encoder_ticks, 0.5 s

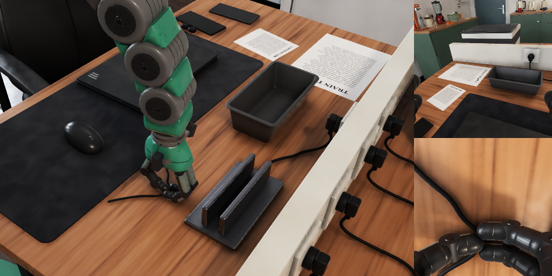R joints 32 12 -21 27 54 14 10, 541 -373 -1, 0 0 -100, 52 -85 0, 0, tips 0 -8 129, 12 3 130, -12 3 130. L joints 11 5 7 36 -58 -19 90, 654 89 296, 77 -59 -22, -63 -76 -16, 126, tips 0 75 145, 12 -74 147, -12 -74 147. Camera 263 -937 683, 41 64 -65, 86 -50 5
2409,2187,1806,2351,2662,2209,2165,0,0,-8,129,12,3,130,-12,3,130,2174,2109,2125,2457,1383,1836,3071,126,0,75,145,12,-74,147,-12,-74,147

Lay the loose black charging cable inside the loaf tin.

2413,2178,1802,2349,2655,2219,2173,0,0,7,119,12,-8,123,-12,-7,123,2174,2109,2125,2457,1383,1836,3071,126,0,75,145,12,-74,147,-12,-74,147
